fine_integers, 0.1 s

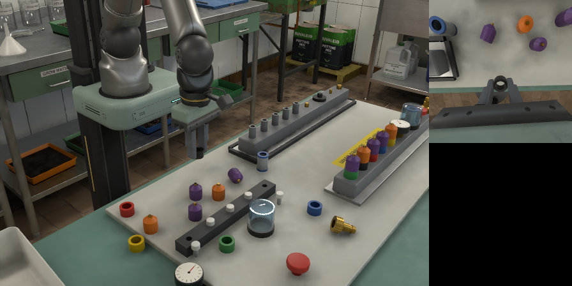R 481 -131 65, 0 0 -100, 6 -100 0, 27. Camera 1079 -722 542, -59 65 -48, 74 68 0
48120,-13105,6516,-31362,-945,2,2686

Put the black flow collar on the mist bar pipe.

49086,-8683,8816,-31220,-3131,6,0
